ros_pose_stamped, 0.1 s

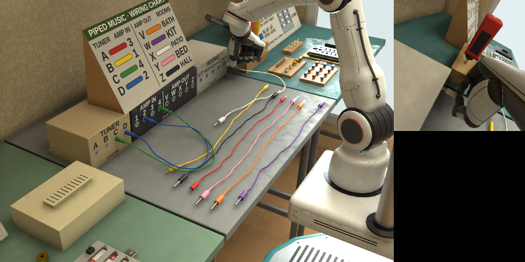R 620 -330 46, 18 0 -98, 0 -100 0, 0, tips 23 56 155, 26 76 157, 9 61 104, -14 57 92, -30 56 83. Base. Camera -146 1181 800, 45 -73 -52, -85 -53 0
pose: {position: {x: 0.6205, y: -0.3297, z: 0.0458}, orientation: {x: 0.996, y: -0.001, z: 0.093, w: 0.001}}
gripper: {position: 0.0000}
thumb: {thumb_x: 0.0234, thumb_y: 0.0561, thumb_z: 0.1551}
index: {index_x: 0.0264, index_y: 0.0759, index_z: 0.1574}
middle: {middle_x: 0.0086, middle_y: 0.0614, middle_z: 0.1037}
ring: {ring_x: -0.0139, ring_y: 0.0573, ring_z: 0.0924}
little: {little_x: -0.0303, little_y: 0.0556, little_z: 0.0835}
base: {forward: 0.0000, left: 0.0000, turn_left: 0.000}

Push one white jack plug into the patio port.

pose: {position: {x: 0.6295, y: -0.3288, z: 0.0466}, orientation: {x: 0.996, y: 0.001, z: 0.094, w: 0.001}}
thumb: {thumb_x: 0.0244, thumb_y: 0.0611, thumb_z: 0.1527}
index: {index_x: 0.0272, index_y: 0.0706, index_z: 0.1549}
middle: {middle_x: 0.0086, middle_y: 0.0614, middle_z: 0.0987}
ring: {ring_x: -0.0139, ring_y: 0.0573, ring_z: 0.0884}
little: {little_x: -0.0293, little_y: 0.0566, little_z: 0.0795}
base: {forward: -0.0003, left: 0.0000, turn_left: -0.001}
